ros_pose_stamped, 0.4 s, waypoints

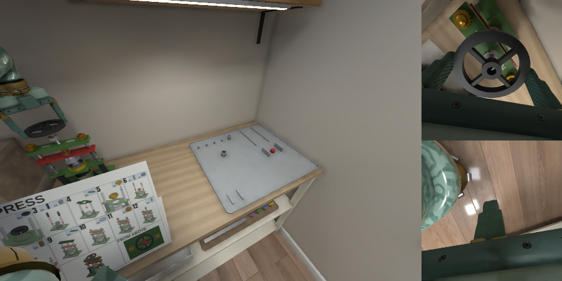R 151 -289 466, 19 -5 -98, 66 -73 17, 0. L 335 723 1156, -1 0 -100, 100 -7 -1, 101. Base. Head 20 38. Camera 134 29 1425, 74 27 -61, 34 -94 0
right_pose: {position: {x: 0.1508, y: -0.2895, z: 0.4658}, orientation: {x: 0.927, y: 0.361, z: 0.082, w: 0.058}}
right_gripper: {position: 0.0000}
left_pose: {position: {x: 0.3350, y: 0.7226, z: 1.1558}, orientation: {x: -0.732, y: -0.681, z: 0.002, w: 0.004}}
left_gripper: {position: 0.1015}
base: {forward: 0.0000, left: 0.0000, turn_left: 0.000}
head: {pan: 0.348, tilt: 0.662}

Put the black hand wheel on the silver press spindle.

right_pose: {position: {x: 0.1508, y: -0.2892, z: 0.4660}, orientation: {x: 0.927, y: 0.361, z: 0.082, w: 0.058}}
left_pose: {position: {x: 0.3330, y: 0.7231, z: 1.1516}, orientation: {x: -0.732, y: -0.681, z: 0.003, w: 0.005}}
left_gripper: {position: 0.0966}
base: {forward: -0.0001, left: 0.0000, turn_left: 0.001}
